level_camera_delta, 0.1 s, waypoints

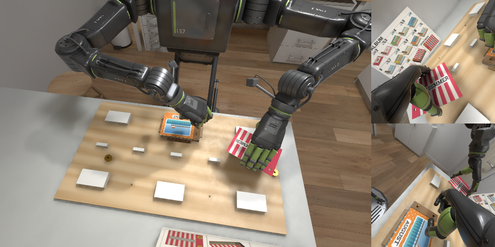R 42 553 369, 1 100 4, 99 -1 -14, 21, tips 17 21 107, 17 72 108, 6 44 73, -10 41 63, -22 40 58. L 220 535 257, -1 100 1, 49 0 87, 96, tips 6 2 124, 22 -114 120, 4 -112 124, -14 -115 119, -28 -113 96. Base. Camera 636, 1 84 54, 100 -2 0

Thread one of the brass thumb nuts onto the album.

R410490460502500500501t500500500m500500499r500500502l501500500 L460500520500500500490t499492501i500503501m500501500r500503501l500500499 B500500500
